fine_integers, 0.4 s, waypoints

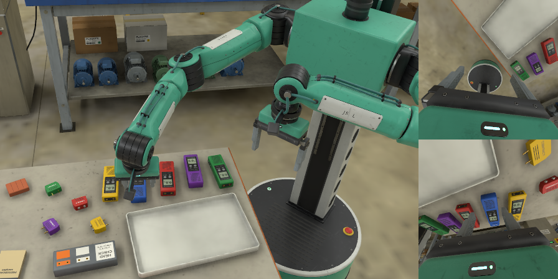R 755 -258 78, -28 -25 -93, 68 -73 -1, 62. L 577 49 238, 0 0 -100, 0 -100 0, 110. Camera 1350 353 929, -65 -43 -63, -59 80 6
75516,-25788,7840,27551,10843,-5467,6155,57675,4902,23815,-31405,-29,30,11000

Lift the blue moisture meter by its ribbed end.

76624,-25167,7718,27229,10968,-5765,6155,57631,4913,23829,-31409,-30,11,11000
